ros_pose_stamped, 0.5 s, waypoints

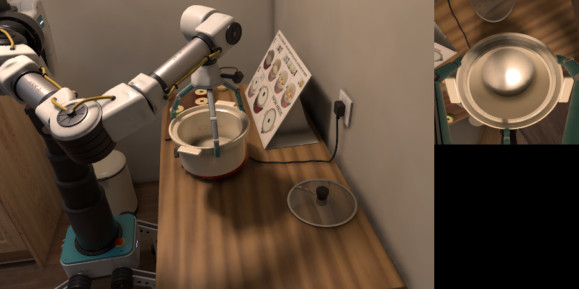R 509 -287 232, -1 0 -100, -87 -49 1, 175, tips 0 -106 191, 98 58 187, -103 60 184. Camera 456 -1147 807, 6 81 -58, 99 -13 -9
pose: {position: {x: 0.5086, y: -0.2872, z: 0.2317}, orientation: {x: 0.862, y: -0.507, z: -0.002, w: 0.002}}
gripper: {position: 0.1749}
thumb: {thumb_x: 0.0000, thumb_y: -0.1060, thumb_z: 0.1910}
index: {index_x: 0.0984, index_y: 0.0579, index_z: 0.1871}
middle: {middle_x: -0.1030, middle_y: 0.0600, middle_z: 0.1840}

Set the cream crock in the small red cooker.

pose: {position: {x: 0.5170, y: -0.1719, z: 0.2347}, orientation: {x: 0.937, y: -0.350, z: -0.001, w: -0.001}}
thumb: {thumb_x: -0.0010, thumb_y: -0.0810, thumb_z: 0.1980}
index: {index_x: 0.0424, index_y: 0.0309, index_z: 0.2021}
middle: {middle_x: -0.0510, middle_y: 0.0390, middle_z: 0.2000}
